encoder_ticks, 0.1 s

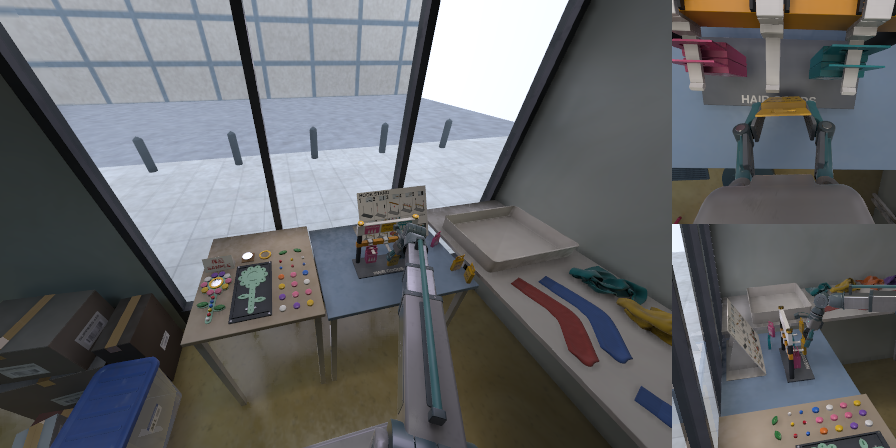R joints 26 88 93 93 12 -68 -32, 716 -284 72, 39 2 -92, 5 -100 0, 51. Torso joints 619. Base. Camera 40 151 823, 78 -18 -60, -22 -98 0
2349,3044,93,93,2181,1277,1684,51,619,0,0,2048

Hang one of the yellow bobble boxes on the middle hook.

2329,3046,93,93,2155,1280,1750,50,619,0,0,2048
